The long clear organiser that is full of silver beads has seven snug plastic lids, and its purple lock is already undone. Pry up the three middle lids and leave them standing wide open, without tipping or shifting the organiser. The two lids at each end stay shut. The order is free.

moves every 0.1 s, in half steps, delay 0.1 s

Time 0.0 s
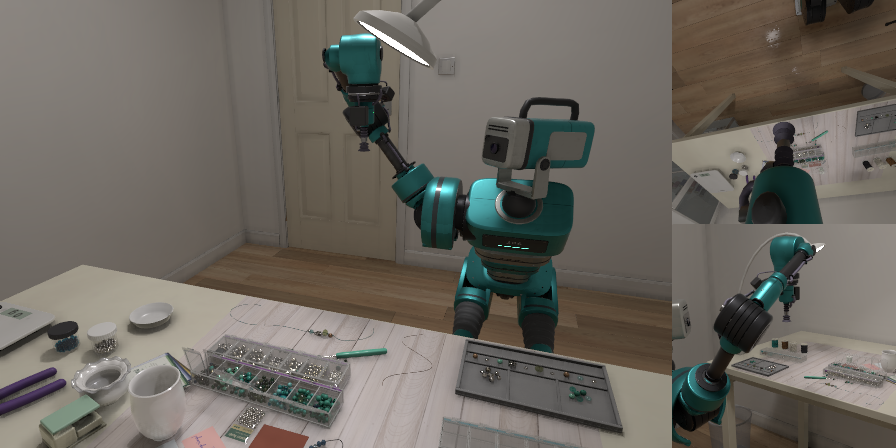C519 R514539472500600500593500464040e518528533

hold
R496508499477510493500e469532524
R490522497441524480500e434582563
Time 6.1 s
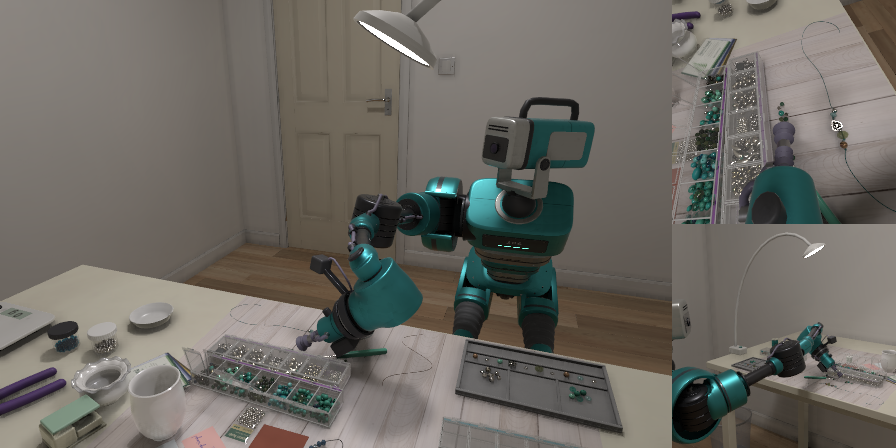C519 R485602398427561529537500593040e518571455

R499500494
R499500494
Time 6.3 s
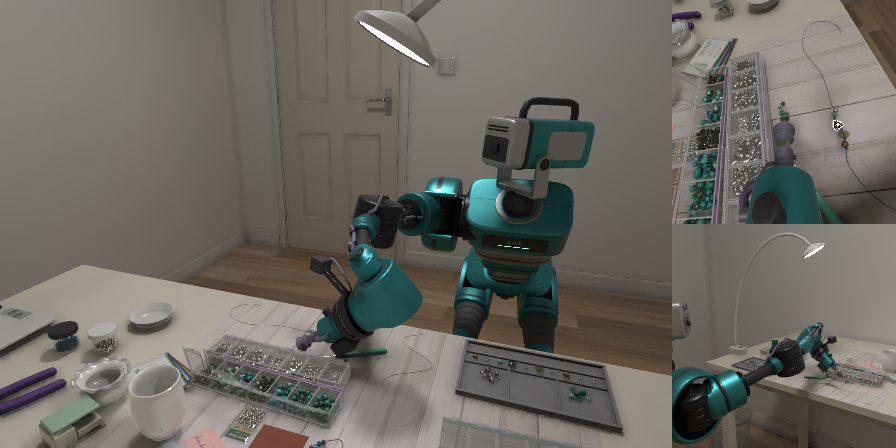C519 R485602397427561529537500593040e519571454

hold
R500504498
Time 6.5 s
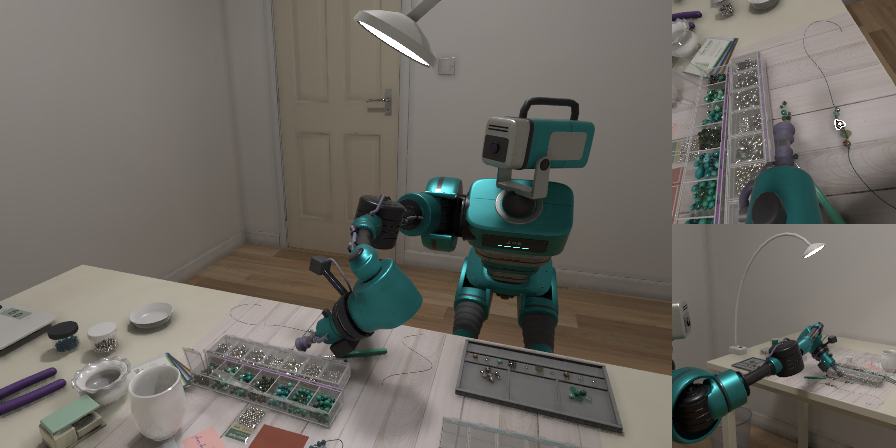C519 R485602397427561529537500593040e519571454

R500506500
R500506500
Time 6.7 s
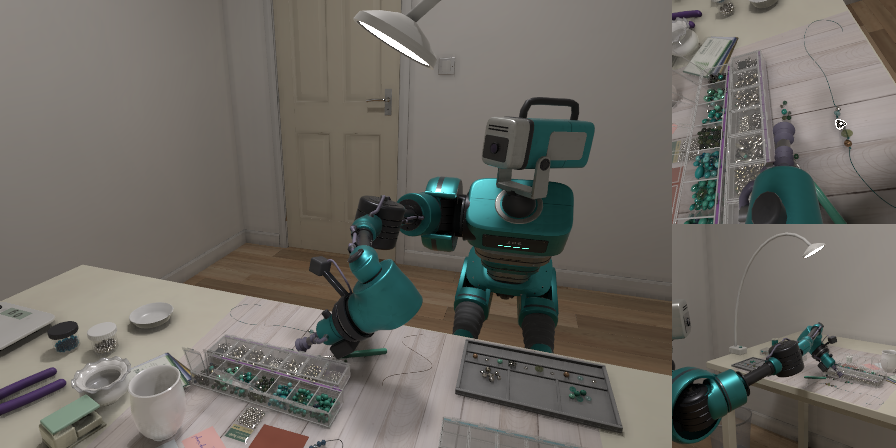C519 R485603397427561529537500593040e519571454

R502506500
R504506497
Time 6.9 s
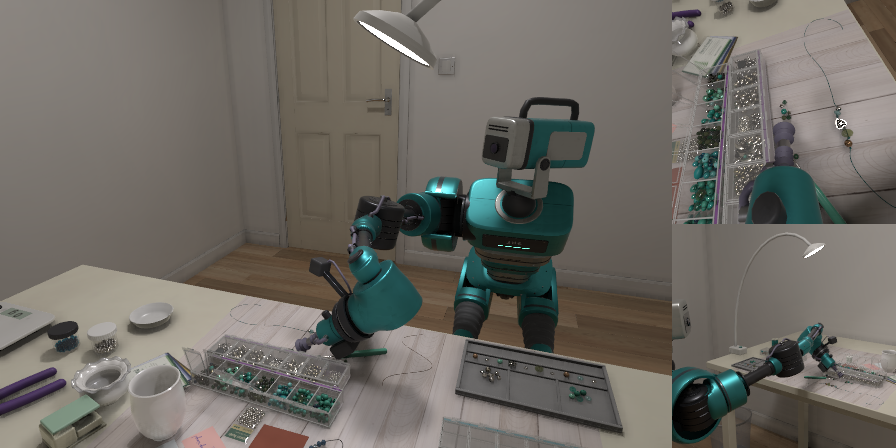C519 R485603397427562529537500593040e519571454

R506506497
R506506497
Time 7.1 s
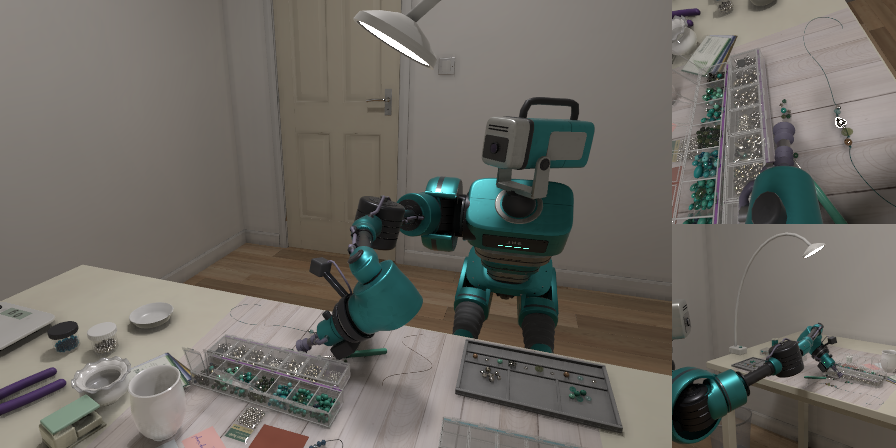C519 R485603397427562529537500593040e519571454

R506506497
hold
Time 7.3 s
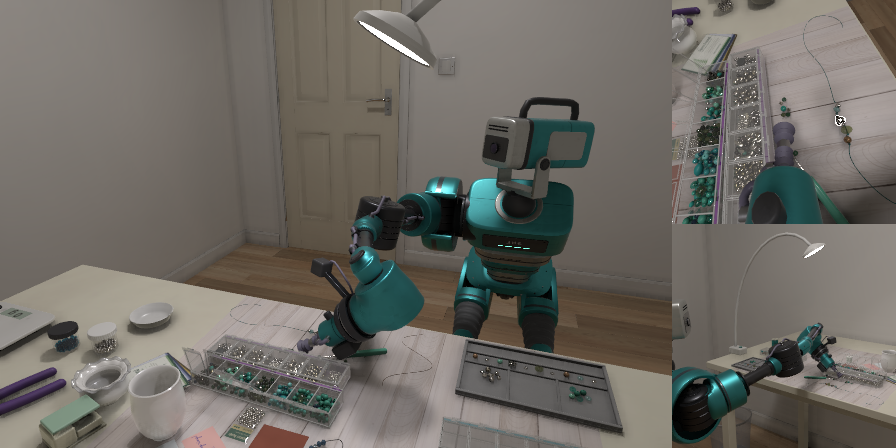C519 R486603396427562529537500593040e520571453

hold
R498500502
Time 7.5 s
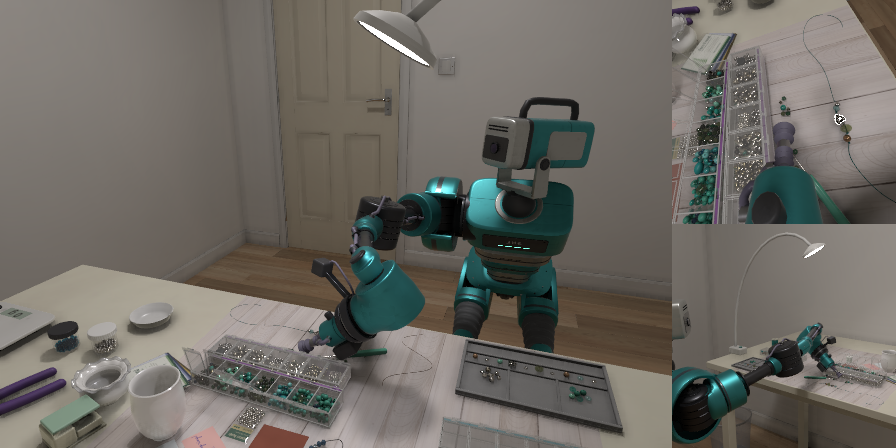C519 R486603396427563528537500593040e520571453

R497494506
R497486508
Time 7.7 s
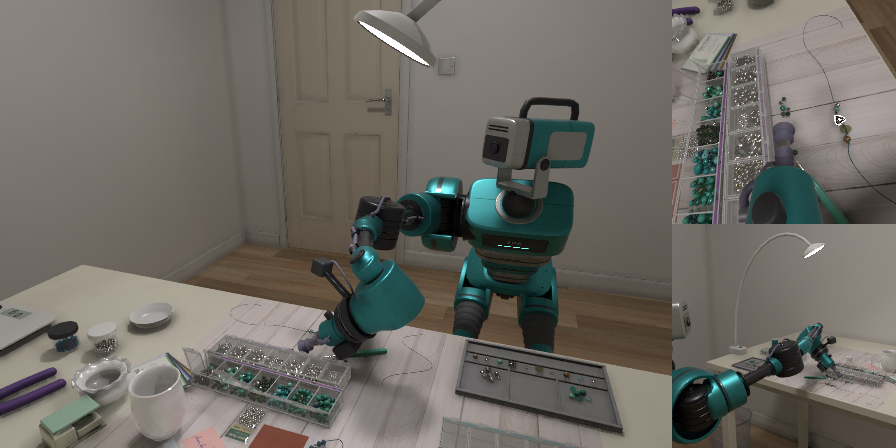C519 R486603397427562529537500593040e519571454

R499480508
R499486506
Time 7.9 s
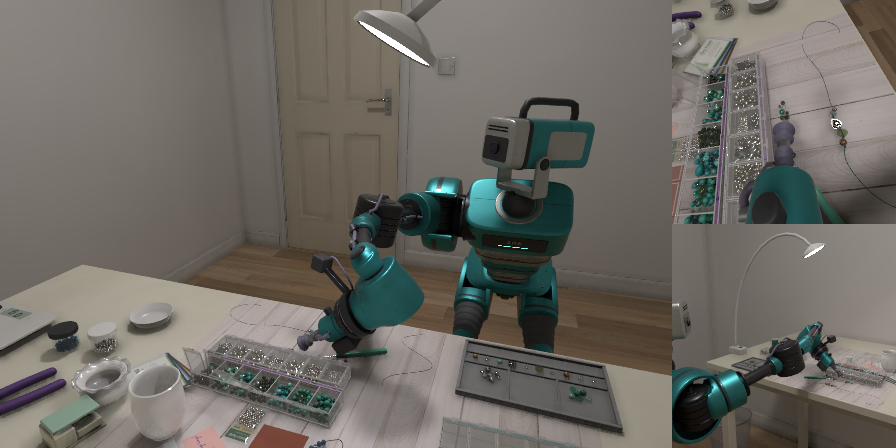C519 R486600398427562529537500593040e518570455

hold
hold
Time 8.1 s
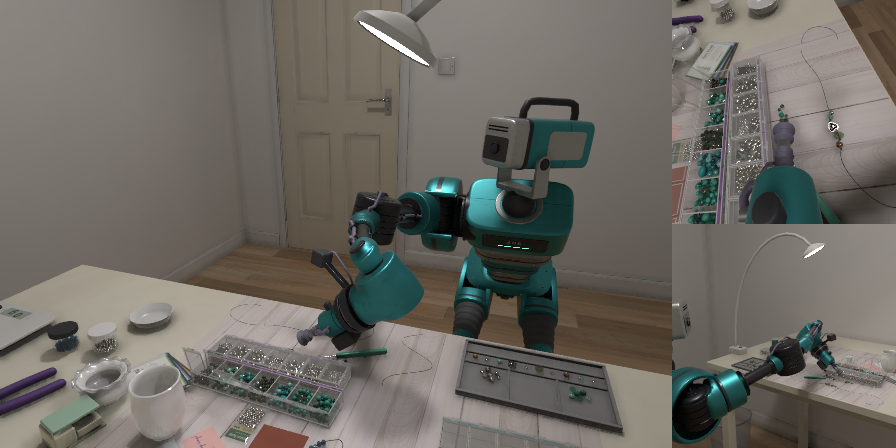C519 R485600398427562529537500593040e518569455

hold
R494498503490510503500
R487494508479520507500
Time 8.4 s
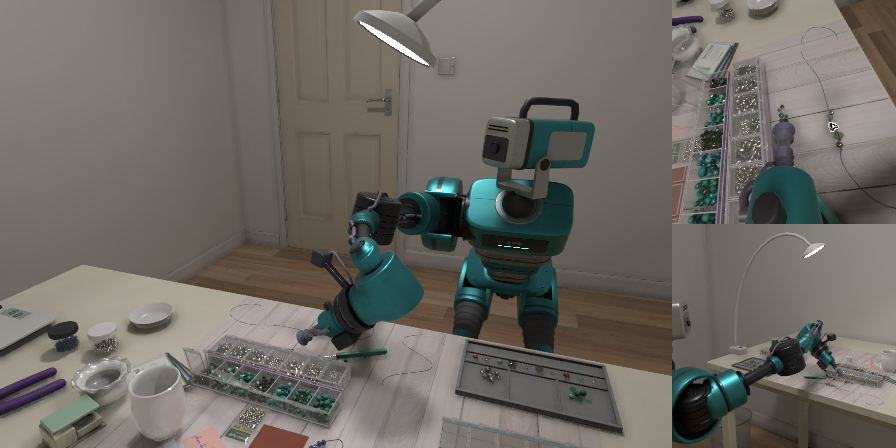C519 R485600398427561529537500593040e518569455

R483494510477524507500
R485494508477522507500
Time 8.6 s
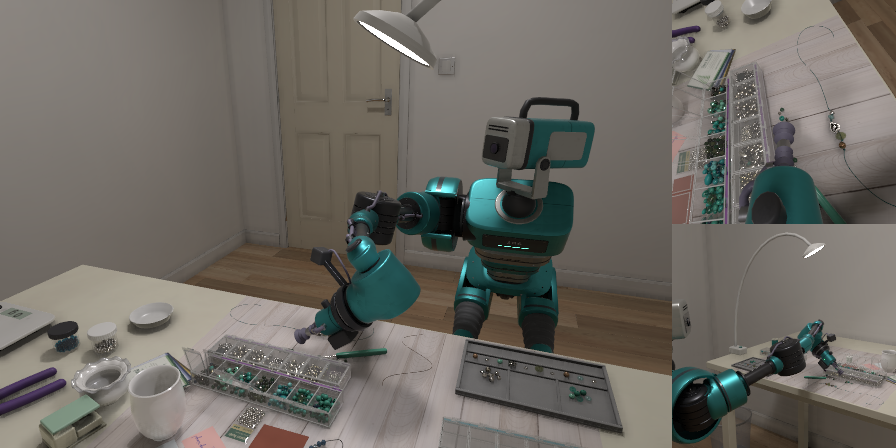C519 R483599399428562530546511588040e517569456

R485496506477522507500
R483498508477524507500
